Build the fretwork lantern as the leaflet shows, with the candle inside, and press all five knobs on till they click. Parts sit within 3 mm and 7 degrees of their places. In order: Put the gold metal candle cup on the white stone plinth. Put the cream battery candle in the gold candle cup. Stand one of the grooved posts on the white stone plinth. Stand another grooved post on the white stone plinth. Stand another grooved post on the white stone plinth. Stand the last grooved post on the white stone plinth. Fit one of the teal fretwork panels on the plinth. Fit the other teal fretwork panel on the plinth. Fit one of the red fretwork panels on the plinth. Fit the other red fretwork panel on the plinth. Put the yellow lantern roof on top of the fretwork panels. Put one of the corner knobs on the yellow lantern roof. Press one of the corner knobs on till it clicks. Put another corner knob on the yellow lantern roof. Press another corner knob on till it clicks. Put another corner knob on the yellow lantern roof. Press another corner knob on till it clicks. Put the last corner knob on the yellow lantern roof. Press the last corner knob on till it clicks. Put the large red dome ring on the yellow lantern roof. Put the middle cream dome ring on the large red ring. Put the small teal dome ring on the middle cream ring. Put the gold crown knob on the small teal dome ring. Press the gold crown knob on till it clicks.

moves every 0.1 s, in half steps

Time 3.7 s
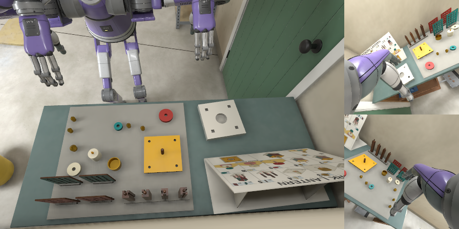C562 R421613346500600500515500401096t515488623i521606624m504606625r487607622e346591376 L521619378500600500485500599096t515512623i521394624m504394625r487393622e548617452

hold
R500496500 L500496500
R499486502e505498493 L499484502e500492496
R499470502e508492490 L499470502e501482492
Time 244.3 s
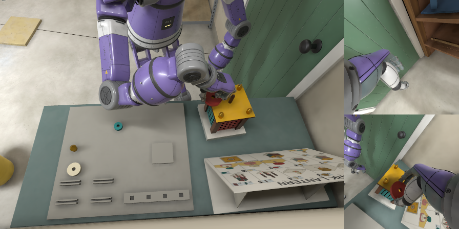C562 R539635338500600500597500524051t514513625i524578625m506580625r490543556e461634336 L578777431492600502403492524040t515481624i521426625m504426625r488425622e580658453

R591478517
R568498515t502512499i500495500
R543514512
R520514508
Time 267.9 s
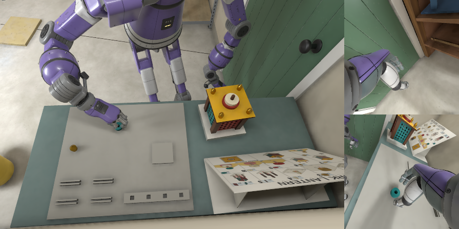C562 R448676332499600500596501472053t515512625i524580626m507580626r490540566e392637401 L579776431492600502403492524040t515481624i521426625m504426625r488425622e580658453

R507542497t500504500i500496500
R504538499t500499500i500499500m500499500
R500530500t500504499i500498499m500497499r500500499
R500518500t500503500i500499500m500499500r500499500
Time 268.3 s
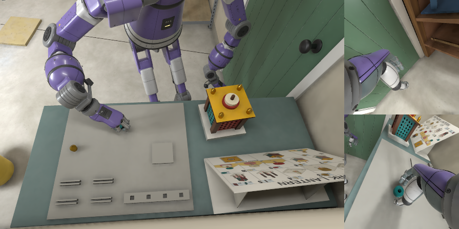C562 R449683331499600500596501472048t515514625i524577625m507577625r490540566e393639401 L579777431492600502403492524040t515481624i521426625m504426625r488425622e580658453

Rt500504500i500498500m500498500r500500499
Rt500501500i500500501m500501500r500500501
hold
Rt500501500i500498500m500499500
Rt500505500i500493499m500495500
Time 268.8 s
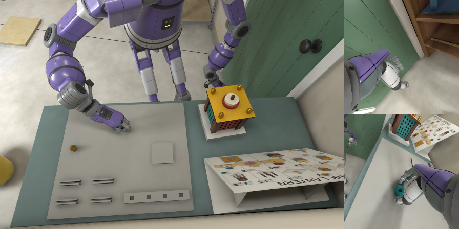C562 R449684331500600500596500472044t515517624i524576626m507576625r490540567e394639401 L579776431492600502403492524040t515481624i521426625m504426625r488425622e580658453

hold
Rt500505500i500495500m500495500
Rt500504500i500496500m500495500
Rt500504500i500496500m500495500
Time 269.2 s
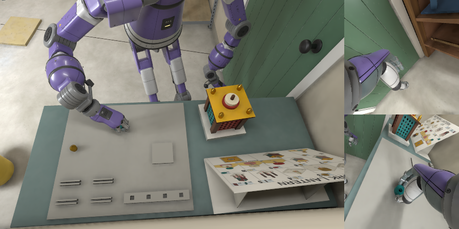C562 R449684331500600500596501472031t515523625i524568625m507569625r490540567e394639401 L579777431492600502403492524040t515481624i521426625m504426625r488425622e580658453

Rt500504500i500495500m500495500
Rt499500500i500495500m499500500
Rt500504499i499499500m500499499r500500499
Rt501509498i499499499m500497499r500500497
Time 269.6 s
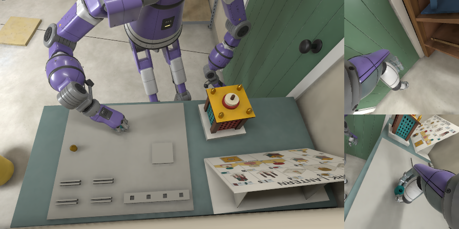C562 R449684331500600500596500472028t515523625i524565626m506567625r490540566e394639401 L579777431492600502403492524040t515481624i521426625m504426625r488425622e580658453

Rt501511498i499498499m500496499
R500496500t501508498r500500497
R500490500t500508498i500495499m500495498r500500497
R500478500r500500497
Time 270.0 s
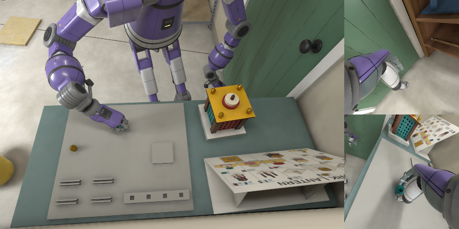C562 R449683331500600500596501472026t515526624i524566625m506567625r490540562e393639401 L579777431492600502403492524040t515481624i521426625m504426625r488425622e580658453

R500466500r500500497
R500472500t501509498i499496499r500501497
R500488500r500501497
Rt501510498m500495499r500501497
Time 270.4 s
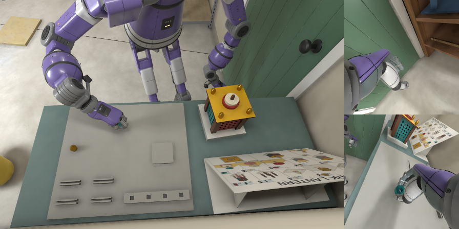C562 R449678331499600500596501472026t515526624i524566625m506567625r490541558e392637400 L579777431492600502403492524040t515481624i521426625m504426625r488425622e580658453

Rr500501498
hold
R515488501m499494498r500501499
R537474503t501511498i499495499r500501499
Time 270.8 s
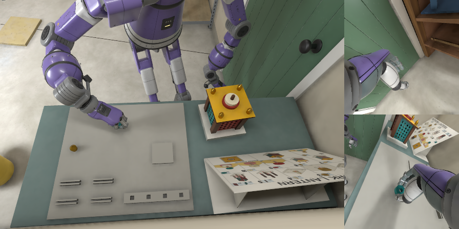C562 R450677332500600500596500472026t515526624i524566625m506567625r490542556e392637400 L578776431492600502403492524040t515481624i521426625m504426625r488425622e580658453

R564462506e506506466
R585454510m500494498
R598448512500498498500
R602448511
